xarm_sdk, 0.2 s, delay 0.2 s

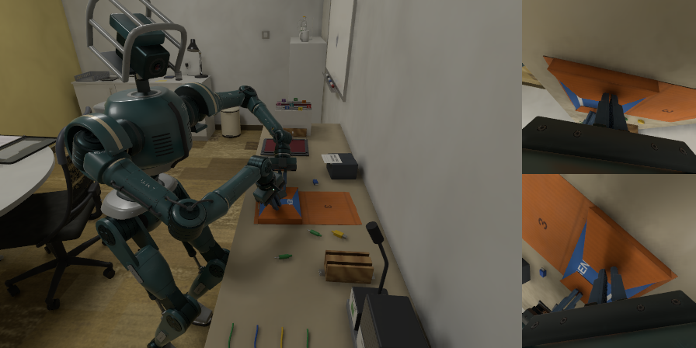R 411 148 821, 12 39 -91, -28 -87 -41, 8. L 383 273 817, 25 -57 -78, 92 38 1, 3. Base. Camera 762 -697 1435, -39 79 -47, 90 43 -2
right.set_servo_cartesian([411.0, 148.4, 820.6, -155.6, 0.2, -17.6])
right.set_gripper_position(65)
left.set_servo_cartesian([383.2, 273.3, 816.7, 179.3, 38.6, 112.1])
left.set_gripper_position(25)
base.move(0.0, 0.0, 0.0)

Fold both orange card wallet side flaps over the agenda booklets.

right.set_servo_cartesian([398.8, 150.8, 823.9, -156.6, -13.4, -6.4])
right.set_gripper_position(222)
left.set_servo_cartesian([382.3, 274.3, 816.7, 179.2, 38.4, 112.1])
left.set_gripper_position(51)
base.move(-0.2, -0.1, 0.0)
